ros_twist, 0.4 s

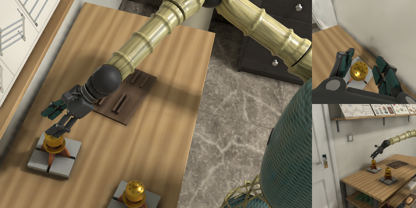R 839 306 201, 54 49 -68, 67 -74 -1, 62. Base. Camera 299 1097 1473, 17 -62 -77, -91 -40 11

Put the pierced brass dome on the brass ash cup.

twist: {linear: {x: -0.071, y: -0.067, z: 0.146}, angular: {x: 0.00, y: -0.01, z: 0.00}}
gripper: {position: 0.090}
cmd_vel: {linear: {x: 0.000, y: 0.000}, angular: {z: 0.000}}
